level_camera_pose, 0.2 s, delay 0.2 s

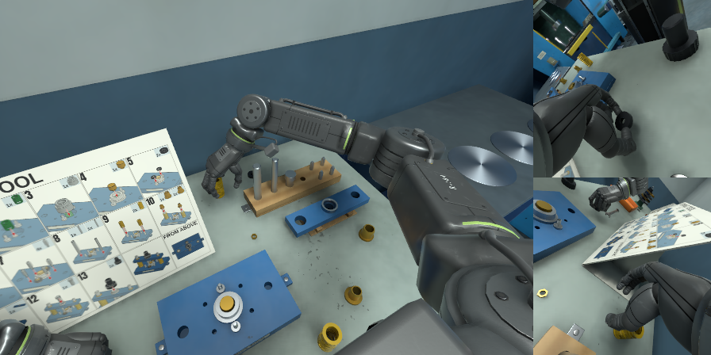R -98 458 405, 0 100 -1, -88 0 -48, 41, tips 13 13 104, 20 66 106, 5 66 105, -9 34 56, -18 33 50. L -280 536 55, 0 100 0, -100 0 2, 12, tips 14 -21 90, 14 -56 91, 5 -37 54, -8 -33 49, -18 -33 44. Base. Head -27 46. Camera 556, 0 72 69, 100 0 0
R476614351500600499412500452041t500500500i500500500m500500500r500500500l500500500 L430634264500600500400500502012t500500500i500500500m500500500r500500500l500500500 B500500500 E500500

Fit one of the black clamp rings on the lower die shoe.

R484616379500600500403500474041i500500499 L454626271500600500400500492000t501495497i501507497m500499499r500499499l500499499
